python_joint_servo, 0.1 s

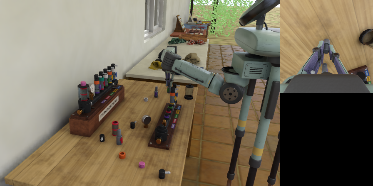R joints 22 106 98 76 73 86 -148, 529 -525 869, 0 0 -100, -78 63 0, 14. Torso joints 616. Base. Camera 559 1189 1459, 10 -93 -36, -99 -12 2
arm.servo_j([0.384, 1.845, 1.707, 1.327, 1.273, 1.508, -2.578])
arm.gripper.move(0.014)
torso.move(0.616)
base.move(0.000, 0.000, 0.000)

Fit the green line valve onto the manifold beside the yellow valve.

arm.servo_j([0.382, 1.849, 1.704, 1.327, 1.270, 1.512, -2.573])
arm.gripper.move(0.007)
